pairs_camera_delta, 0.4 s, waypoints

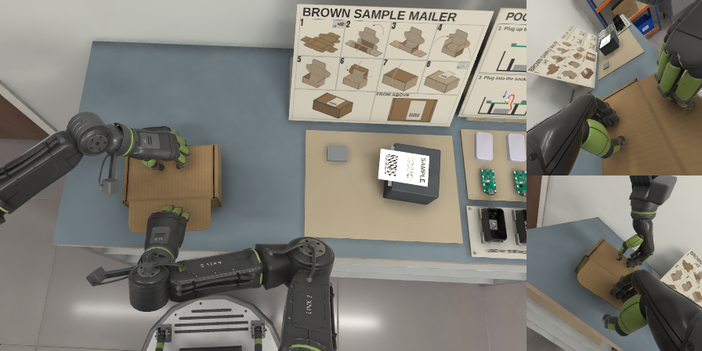R -210 127 925, 1 21 98, -4 -98 21, 37, tips 15 21 124, 21 73 125, 4 73 125, -13 73 122, -27 76 109. L -215 -25 970, 1 30 95, -98 20 -6, 26, tips 16 -26 124, 21 -67 125, 4 -67 125, -12 -68 121, -27 -70 109. Base. Camera 1014, 0 -31 -95

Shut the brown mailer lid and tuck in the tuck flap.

R: position x=+0 y=+5 z=+22 rotation rx=+3.1 ry=+0.0 rz=+0.1 grip=+1 thumb thumb_x=+0 thumb_y=+0 thumb_z=+0 index index_x=+0 index_y=+0 index_z=+0 middle middle_x=+0 middle_y=+0 middle_z=+0 ring ring_x=+0 ring_y=+0 ring_z=+0 little little_x=+0 little_y=+0 little_z=+0 | L: position x=-1 y=+3 z=+5 rotation rx=-0.1 ry=+0.0 rz=+0.1 grip=+3 thumb thumb_x=-1 thumb_y=+3 thumb_z=+1 index index_x=+0 index_y=+0 index_z=+0 middle middle_x=+0 middle_y=+0 middle_z=+0 ring ring_x=+0 ring_y=+0 ring_z=+0 little little_x=+0 little_y=+0 little_z=+0 | base forward=+0 left=+0 turn_left=+0.0
